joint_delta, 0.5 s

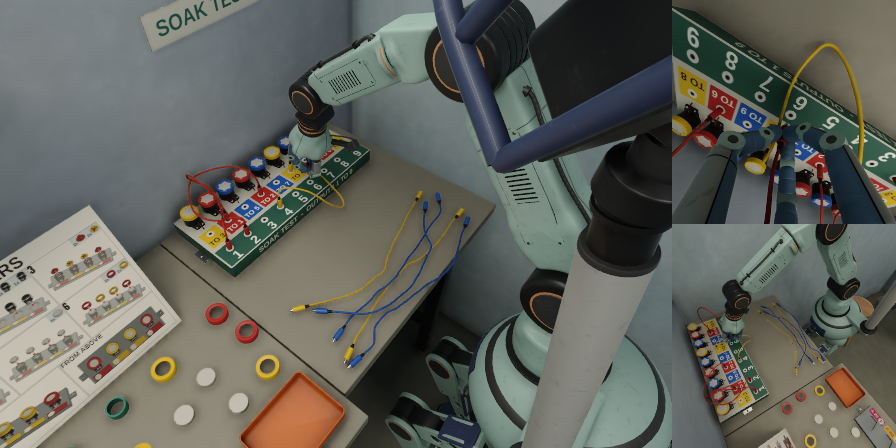R joints 3 21 95 -8 37 -87, 554 -54 86, 25 -11 -96, 1 99 -11, 4, tips 0 -11 146, 8 3 143, -6 9 146. Torso joints 169. Base. Camera -1 489 781, 43 -49 -76, -77 -64 -3

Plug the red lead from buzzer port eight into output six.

R500504495502506498497t500514492i487494492m517485486 B500500500
